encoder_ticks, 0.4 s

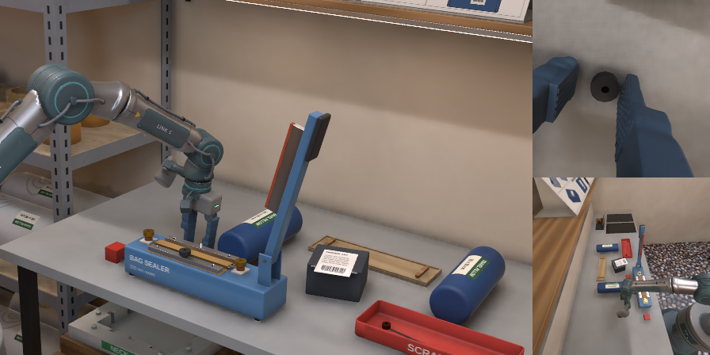R joints 34 43 79 8 60 -24, 573 -336 18, 3 12 -99, 24 96 13, 38. Torso joints 19. Base. Camera -1102 -1032 854, 90 28 -34, 31 -95 4
2439,2540,2947,2137,2733,1772,38,19,0,0,2048

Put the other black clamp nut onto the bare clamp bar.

2442,2545,2945,2137,2732,1769,0,19,0,0,2048
